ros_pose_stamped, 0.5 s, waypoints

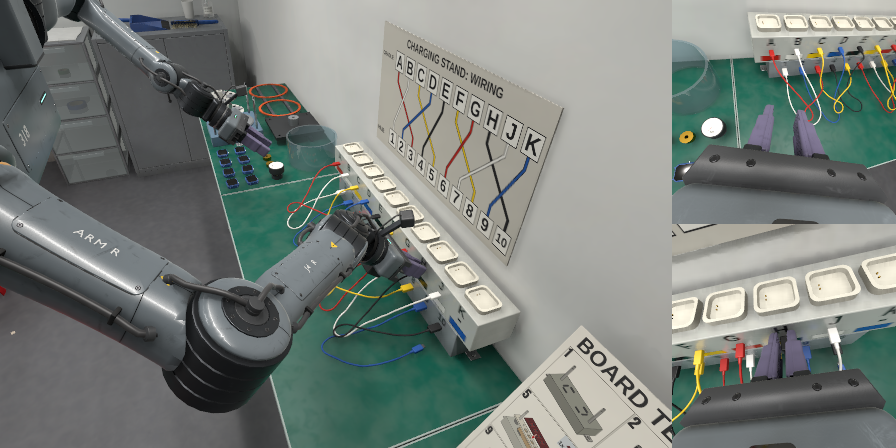R 658 -147 126, 77 1 -64, 1 -100 -1, 12. L 464 352 187, 72 -25 -64, -33 -94 0, 30. Base. Camera 294 -663 713, 27 74 -61, 94 -34 1
right_pose: {position: {x: 0.6583, y: -0.1470, z: 0.1264}, orientation: {x: -0.905, y: -0.002, z: -0.425, w: 0.004}}
right_gripper: {position: 0.0115}
left_pose: {position: {x: 0.4640, y: 0.3524, z: 0.1869}, orientation: {x: 0.893, y: -0.153, z: 0.417, w: 0.070}}
left_gripper: {position: 0.0300}
base: {forward: 0.0000, left: 0.0000, turn_left: 0.000}

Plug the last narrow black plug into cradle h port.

right_pose: {position: {x: 0.6560, y: -0.1473, z: 0.1275}, orientation: {x: -0.906, y: -0.002, z: -0.424, w: 0.004}}
right_gripper: {position: 0.0307}
left_pose: {position: {x: 0.4636, y: 0.3521, z: 0.1866}, orientation: {x: 0.893, y: -0.153, z: 0.417, w: 0.070}}
base: {forward: -0.0001, left: 0.0000, turn_left: 0.000}
